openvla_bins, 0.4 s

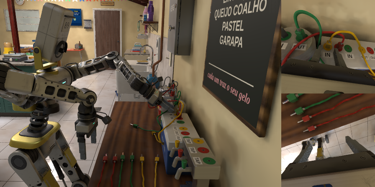R -204 214 850, -2 96 28, -11 28 -95, 110. L 151 74 1069, 81 59 6, -14 28 -95, 38. Base. Camera 553, 2 -96 -28

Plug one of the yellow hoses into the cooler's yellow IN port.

128 128 128 128 128 128 255 80 118 139 148 127 168 87 128 128 128
